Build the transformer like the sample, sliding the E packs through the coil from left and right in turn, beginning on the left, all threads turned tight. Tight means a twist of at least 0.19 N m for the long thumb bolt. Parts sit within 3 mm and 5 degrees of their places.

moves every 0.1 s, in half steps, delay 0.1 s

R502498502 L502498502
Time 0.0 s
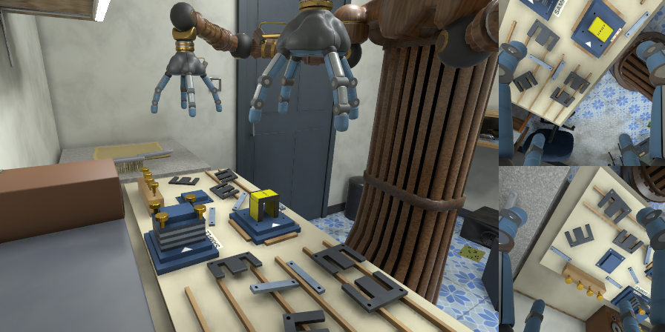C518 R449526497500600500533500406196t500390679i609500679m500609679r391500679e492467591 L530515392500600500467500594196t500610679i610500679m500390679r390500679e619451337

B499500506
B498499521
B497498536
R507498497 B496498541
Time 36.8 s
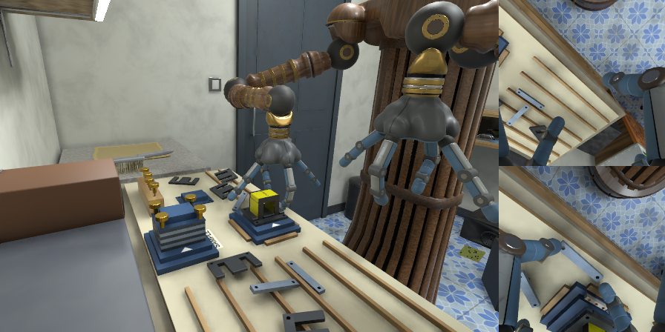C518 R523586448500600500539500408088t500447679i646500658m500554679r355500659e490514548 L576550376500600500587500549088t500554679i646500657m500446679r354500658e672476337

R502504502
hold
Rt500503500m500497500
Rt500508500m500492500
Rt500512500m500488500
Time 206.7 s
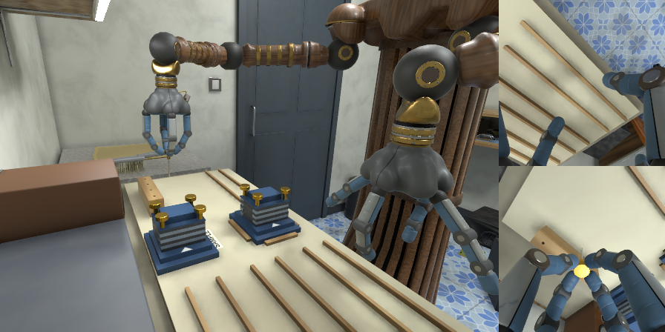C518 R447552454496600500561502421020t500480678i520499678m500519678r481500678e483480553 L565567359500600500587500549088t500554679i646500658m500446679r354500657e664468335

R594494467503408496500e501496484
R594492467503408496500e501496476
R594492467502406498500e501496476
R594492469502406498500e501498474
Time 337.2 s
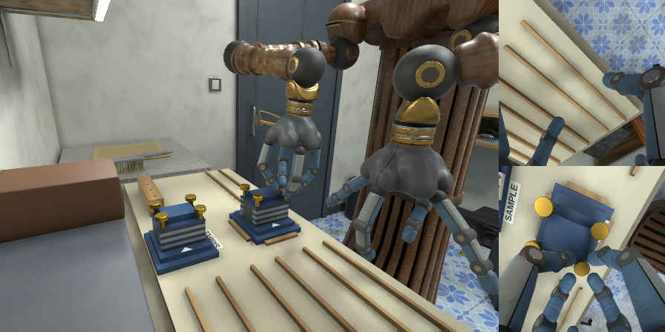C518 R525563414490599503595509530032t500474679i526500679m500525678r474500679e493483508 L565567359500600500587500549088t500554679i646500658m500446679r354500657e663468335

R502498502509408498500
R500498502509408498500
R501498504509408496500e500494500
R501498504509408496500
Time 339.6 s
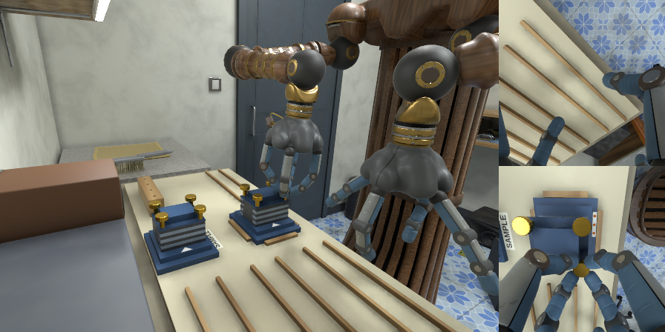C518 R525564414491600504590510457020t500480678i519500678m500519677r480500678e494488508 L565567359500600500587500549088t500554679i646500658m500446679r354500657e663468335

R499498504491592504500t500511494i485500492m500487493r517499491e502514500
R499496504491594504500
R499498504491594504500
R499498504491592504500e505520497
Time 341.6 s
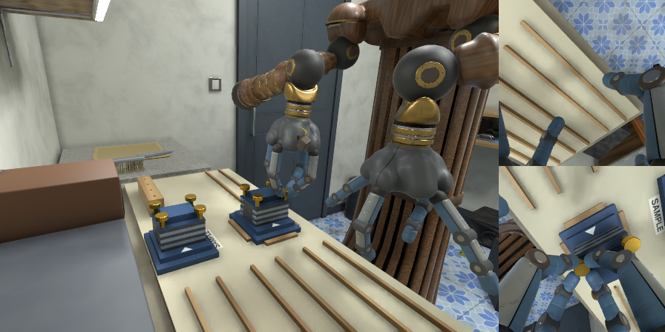C518 R525564414491600502438493578020t500481678i520498679m503520678r481502678e501516509 L565567359500600500587500549088t500554679i646500658m500446679r354500657e663468335

R500498502500502502500t500507496i488504494m495490495r511494494
Rt500508496i486504493m495488494r513494493
Rt500507496i489503494m496490494r511496494
R501496504500498500500t500502499i496501498m499497498r504499498
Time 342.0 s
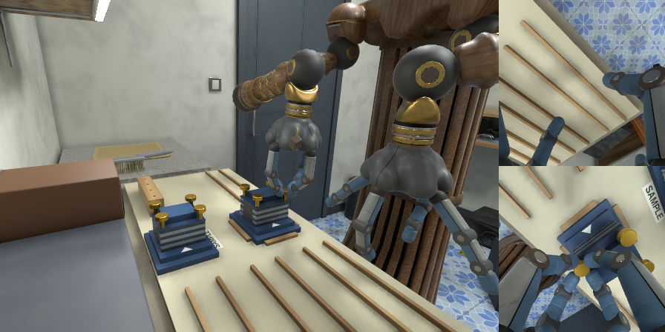C518 R525564414491600502440492580020t500480678i520498679m502520678r481501678e501516509 L565567359500600500587500549088t500554679i646500658m500446679r354500657e663468335

R501494504500494500500t500499500i501500500m500501500r500501500
R502494502500492500500t500499500i501500500m500501500r499500500
R502492502502488500500t500499500i502500500m500502500r498500500
R502494502504460501500t500498500i502500500m500502500e493476495
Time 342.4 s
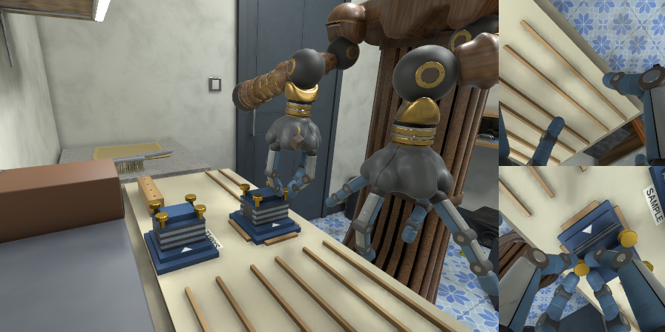C518 R525564414491600502436492577024t500478678i522498679m503521678r479502679e500515509 L565567359500600500587500549088t500554679i646500658m500446679r354500657e663468335

R502496502506428499500i502500500m500503500r498500500
R500496502509416498500i503500500r498500500e488466498
R499498504511414498500t500498500i502501500m499502500r497499500
R501498504511414498500i502502500m498502500e491468496
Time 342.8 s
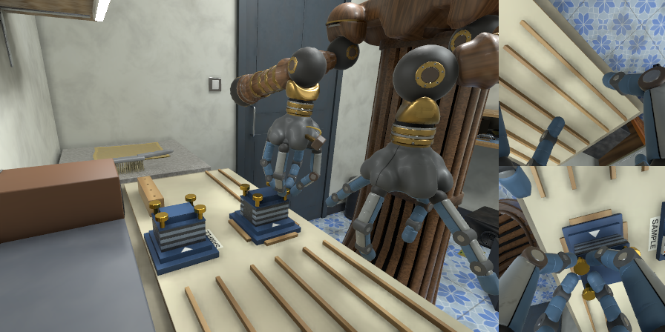C518 R525563413490599503406489533028t500476678i524498679m503524678r477502679e498508509 L565567359500600500587500549088t500554679i646500658m500446679r354500657e663468335

R502498502509414498500m498501501
R500496502509414498500e493468497
R502496502509418498500
R502496502506450499500t500499501
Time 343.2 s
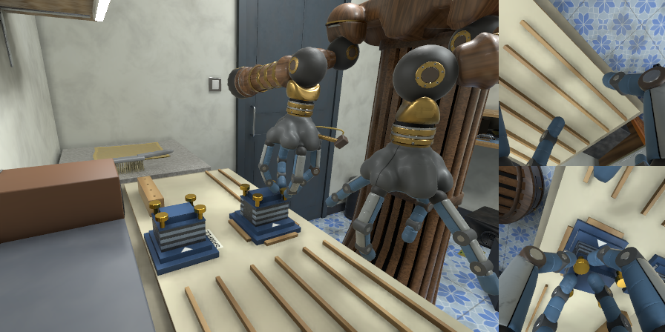C518 R525563414489599503406491468031t500475678i526500679m501525679r475501679e496501509 L565567359500600500587500549088t500554679i646500658m500446679r354500657e663468335

R502498502502484500500
hold
hold
R501502504
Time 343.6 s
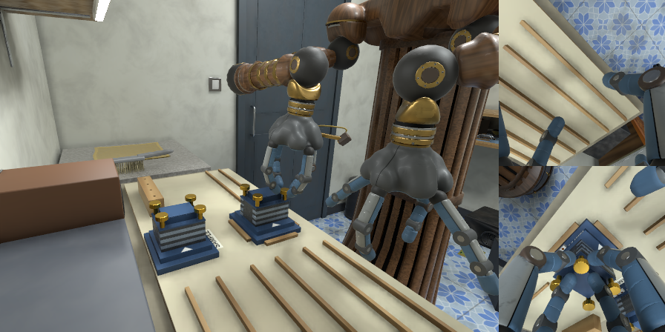C518 R525563413489599503411491454032t500474679i526500679m501525679r475501679e496500508 L565567359500600500587500549088t500554679i646500658m500446679r354500657e663468335

R501506504t500504500i497500500m499497500r502499501
R501508504t500509500i491500500m499491500r508499501
R501506504i493500500m500494500r507499500
R501502504500504500500t500505497i492500496m500492496r508500496
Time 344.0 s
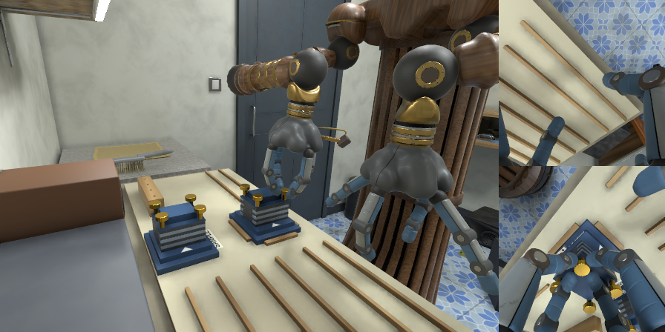C518 R525564414489599503411491455022t500480680i521500680m500521680r480500680e496501509 L565567359500600500587500549088t500554679i646500658m500446679r354500657e663468335

R499504504498512500500t500509493i485500491m501485491r512500492
R500502502494542501500t500514490i478500486m500478486r519500487e504514499
R502500502491574502500m500480488r518500489
R502500502489586502500e511530496
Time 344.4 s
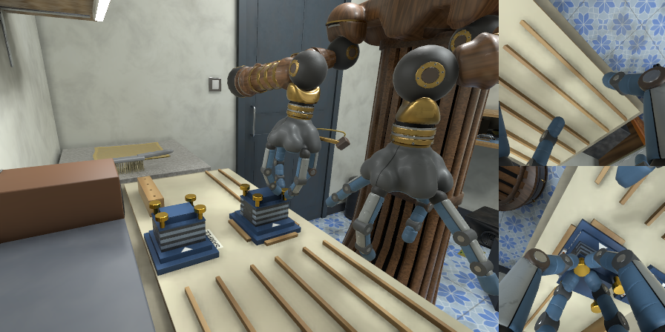C518 R525565414489599503402489485019t500480678i520499678m500519678r481500677e497505509 L565567359500600500587500549088t500554679i646500658m500446679r354500657e663468335

R502500502489588502500
R502498502489590504500r517499490e511528496
R502498502491584504500
R500498502493552503500
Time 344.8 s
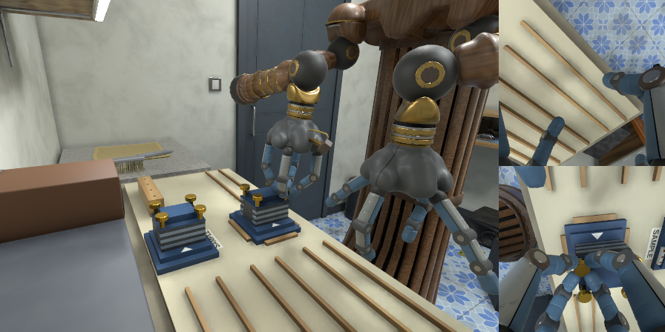C518 R525565414489599503416489553019t500480678i520499679m501519678r482501677e499511509 L565567359500600500587500549088t500554679i646500658m500446679r354500657e663468335

Ri479502487r516498491
hold
hold
R500498502496520501500e492476498
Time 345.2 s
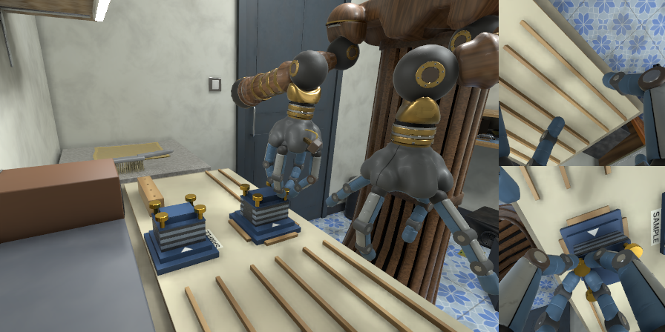C518 R525565414489599503418489555019t500480678i520499679m501519678r482500677e499512509 L565567359500600500587500549088t500554679i646500658m500446679r354500657e663468335

R500498502496538501500e490470500
R500498502496528501500
Ri478503487m497481490r515497492
hold
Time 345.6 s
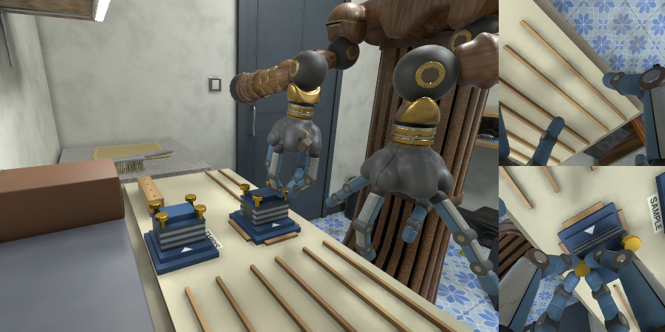C518 R525565414489599503429490570019t500480678i521499679m501519678r482500677e498509509 L565567359500600500587500549088t500554679i646500658m500446679r354500657e663468335

hold
R500498502500498500500t500507496i488501494m499490495r508499496
R500496502500494500500t500501500i500499500m501500500r500501500
R500494502500492500500t500499500i501500500m500501500r499500500
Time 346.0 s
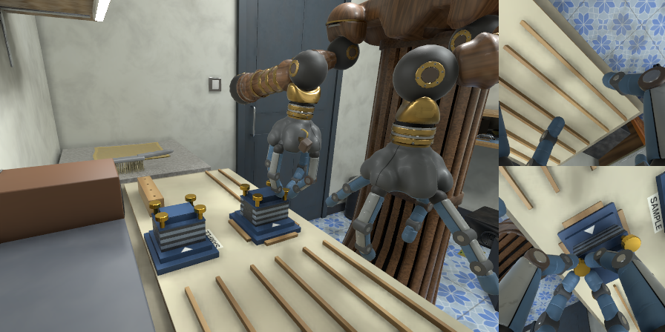C518 R525565414489599504428489569021t500479678i521499679m501519678r481500677e498509509 L565567359500600500587500549088t500554679i646500658m500446679r354500657e663468335

R500494502500486500500t500499500i501500500m501501500r499500500
R500494502504454499500t500498499i502500499m501502499r499500499
R502496502509420498500r499500499e490468498
R501496504511406498500r499501499
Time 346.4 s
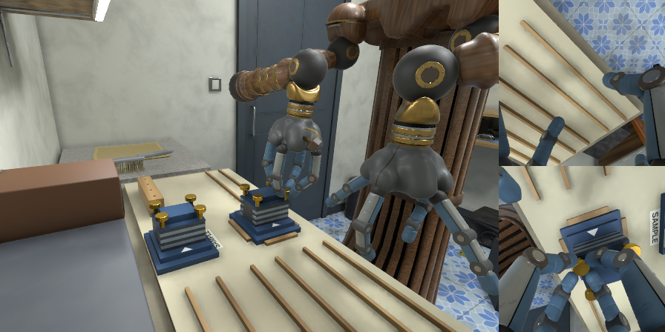C518 R525564414489599503409488540025t500477678i523499678m502522678r479500677e497505509 L565567359500600500587500549088t500554679i646500658m500446679r354500657e663468335

R499496504511404498500m500501500e492468498
R502498502511406496500i502500500m499502500r499500500
R502498502511408496500t500499501i502501501m499502501r498500502e494472497
R502500502509428496500t500503501i495501500m499497501r501499502
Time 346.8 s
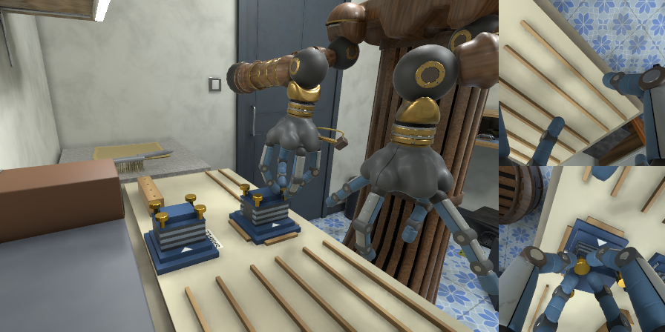C518 R525564414488599503406490468028t500476678i525499679m501523678r477500677e495498509 L565567359500600500587500549088t500554679i646500658m500446679r354500657e663468335

R500504502502466498500t500509501i489501500m499490501r508500501
R502506502500494500500t500502499i496501498m499497499r502500499
R501502504500506500500t500505496i491501495m499492495r508500495
R499504504498526500500t500510493i484500490m500485490r515499491
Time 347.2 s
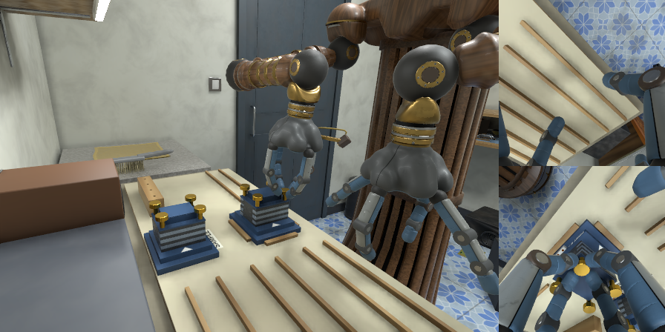C518 R525565414489599503411491456022t500479678i521500679m500520678r480501678e495498508 L565567359500600500587500549088t500554679i646500658m500446679r354500657e663468335

R499500504491560502500t500513493i480500488m500480488r519499489e504516499
R501500504489584504500t500513493m499482489
R502498502489590502500r517498490e509528498
R502498502489590502500i480503488
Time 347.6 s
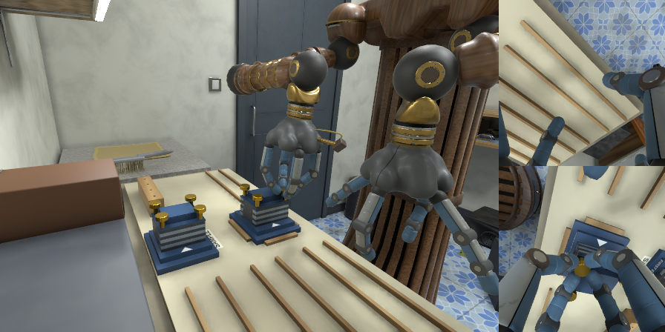C518 R525565414489599503401489510019t500480678i520498678m503519677r482502677e496502509 L565567359500600500587500549088t500554679i646500658m500446679r354500657e663468335

R502498502489590504500m496482489r516496490e511530496
R502498502491570504500
R500498502495532503500i480505488m494483490r516494491
hold
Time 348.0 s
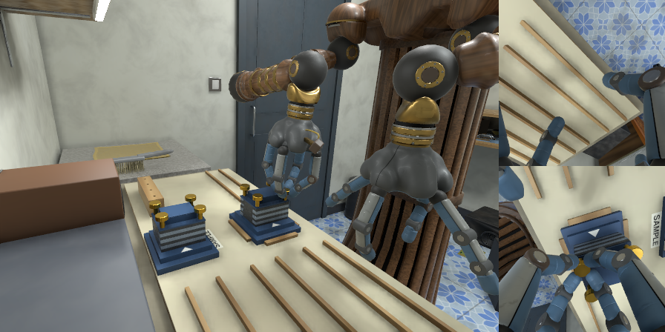C518 R525565414489599503417489555019t500480678i520497678m504519677r482503676e498507509 L565567359500600500587500549088t500554679i646500658m500446679r354500657e663468335

R500498502500502500500
Ri480506488m493483490r515493492
hold
R500498502498510502500
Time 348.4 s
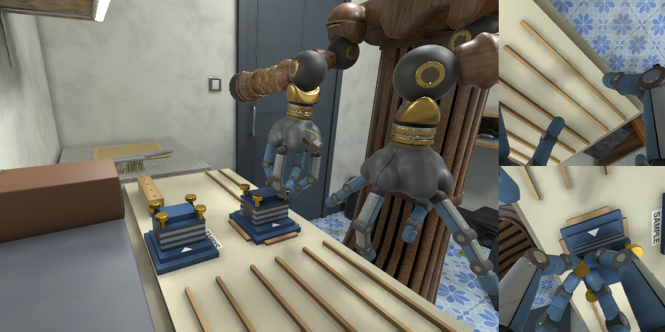C518 R525565414489599503418489555019t500480678i520498678m503519677r481502677e498507509 L565567359500600500587500549088t500554679i646500658m500446679r354500657e663468335

R502498502495530503500e503504496
R502498502495534503500i480506488r516492491
R500498502498520502500
hold
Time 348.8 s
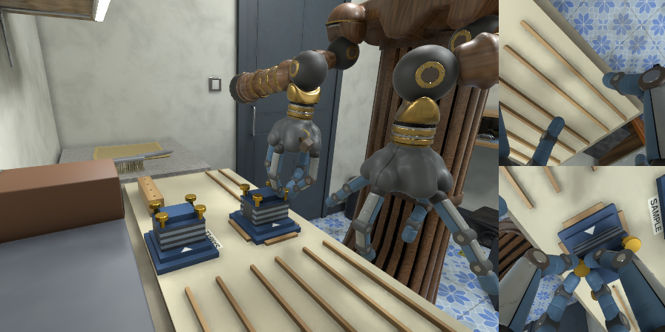C518 R525565414489599504429490570019t500480678i520499678m502519677r481501677e498509509 L565567359500600500587500549088t500554679i646500658m500446679r354500657e663468335

hold
R500498502500496502500t501510495i485504491m496487493r512496494
R500496502500494500500t500503498i495501497m498495498r504498498
R500494502500492500500t500499500i500499500m501500500r499500500
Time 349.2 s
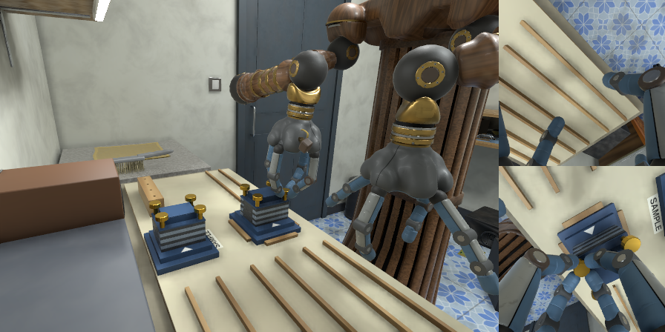C518 R525565414489599504427490568021t500479678i520499678m502520678r480501677e498509509 L565567359500600500587500549088t500554679i646500658m500446679r354500657e663468335

R501492504500486500500t500499500i501499500m500501500
R502494502504454499500t500499500i502499500m500502500r499500500e494480499
R502496502509420498500t500499499m500502499r499500499
R501496504511406498500e493468495
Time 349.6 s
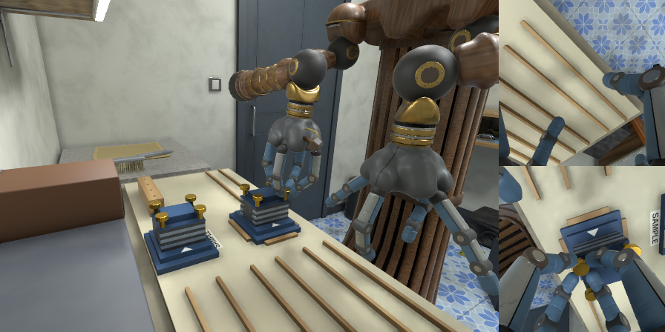C518 R525564414489599503409488539024t500477678i522498678m502521678r478501677e497505509 L565567359500600500587500549088t500554679i646500658m500446679r354500657e663468335

R501498504511406498500i501500500
R502498502511408496500e492468498
R502498502511408496500
R500498502509428498500t500503502i496502501m498498502r501499503
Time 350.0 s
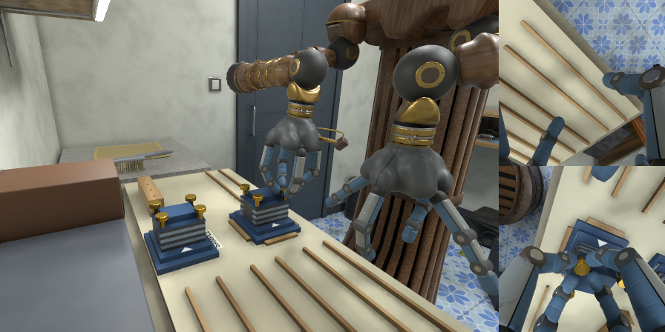C518 R525564414488599503406490468026t500477677i523498678m502522677r478501677e495498508 L565567359500600500587500549088t500554679i646500658m500446679r354500657e663468335

R502504502502466498500t500508502i491502501m498492502r507499503
R501506504t500505501i499501500m498496501r504499501
R499504504500504500500t500503496i493500494m500494495r506499495
R499504504498528500500t500508492i484499488m500486489r513499489e503504496
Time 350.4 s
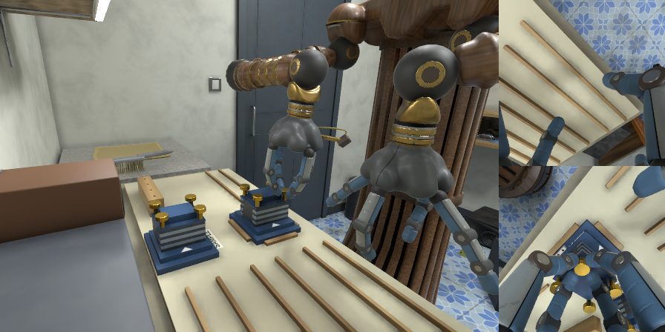C518 R525564414489599503411491455021t500480680i521500679m501520679r480501679e495498509 L565567359500600500587500549088t500554679i646500658m500446679r354500657e663468335

R499502504494562501500t500512491i479499487m500481487r517499488
R501498504489582504500t500510494i483500490m499485491r514499491
R501498504489588504500t500506496i488503494m497491495r508498495e509528496
R502498502489590504500i487505494m495491495r507496496
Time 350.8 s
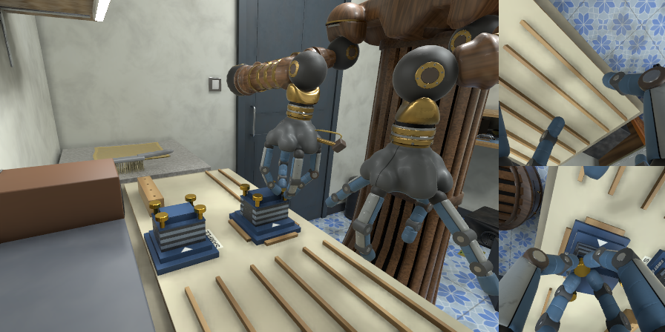C518 R525565414489599503401489509019t500480677i520496677m504519676r482503676e496503509 L565567359500600500587500549088t500554679i646500658m500446679r354500657e663468335

R502496502489590504500m494491495r507495496e509524496
R502496502491570502500i488506494m493491495r508494496
R501498504496534501500t500508496i487508492m493489493r511492494
Rt500510495i485508491m493487492r513491493
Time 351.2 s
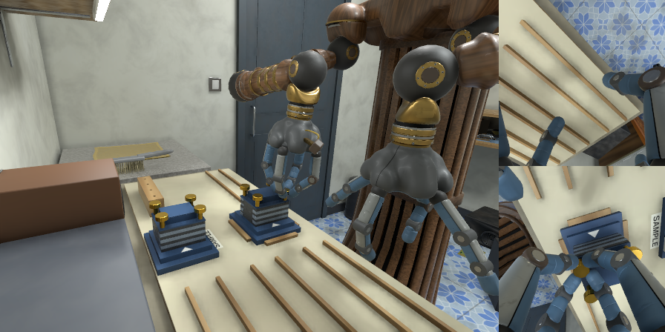C518 R525565413489599503417489555019t500480677i519496677m504519676r481504676e497507509 L565567359500600500587500549088t500554679i646500658m500446679r354500657e663468335

Rt500511494i483509489m493485491r515491491
Ri483509490r515491492
R501496504500512502500m492485491r515490492
R501496504496532501500i483509490
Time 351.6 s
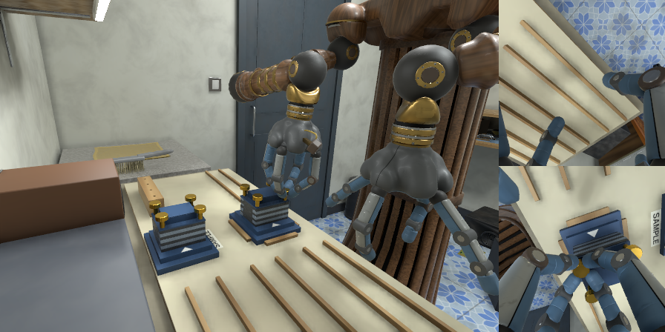C518 R525565413489599503420489558019t500480676i518496677m503519676r481503676e498507509 L565567359500600500587500549088t500554679i646500658m500446679r354500657e663468335

R501496504496534501500
R503496505498518502500i483510490r515489491
hold
Ri483511489m491485491r515488491
